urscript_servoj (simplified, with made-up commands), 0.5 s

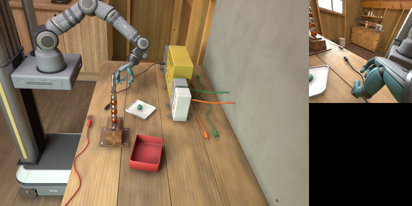R joints -23 50 -38 85 -12 80 173, 447 -165 54, 12 -54 -83, -98 -22 0, 14, tips 14 21 90, 14 59 92, 5 37 62. Torso joints 518. Base. Camera 487 -1123 644, 9 81 -58, 100 -6 8
servoj([-0.4015, 0.8658, -0.6668, 1.4903, -0.2168, 1.3910, 3.0173])
rq_move(210)
set_thumb([0.014, 0.021, 0.090])
set_index([0.014, 0.059, 0.092])
set_middle([0.005, 0.037, 0.062])
set_torso([0.518])
set_base([0.000, 0.000, 0.0000])

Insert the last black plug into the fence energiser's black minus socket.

servoj([-0.1839, 1.1383, -0.9303, 1.2764, 0.1425, 1.5931, 3.0192])
rq_move(211)
set_index([0.014, 0.058, 0.091])
